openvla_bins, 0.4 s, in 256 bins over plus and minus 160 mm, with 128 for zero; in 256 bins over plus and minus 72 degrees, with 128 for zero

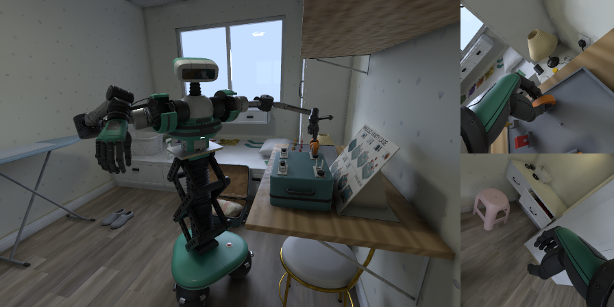R -313 36 655, 5 95 30, 7 30 -95, 42, tips 15 18 125, 21 75 125, 4 76 125, -12 76 122, -28 78 109. L 614 -105 1604, 4 95 30, -34 29 -89, 11, tips 15 -32 124, 23 -58 125, 6 -58 125, -10 -42 57, -22 -42 51. Base. Camera 1336, -4 -95 -30

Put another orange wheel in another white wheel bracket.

128 128 128 128 128 128 112 128 128 128 128 128 128 128 128 128 128 128 128 128 128 128 132 108 110 127 129 128 0 128 128 128 128 128 128 128 128 128 128 127 127 128 128 128 128 128 128
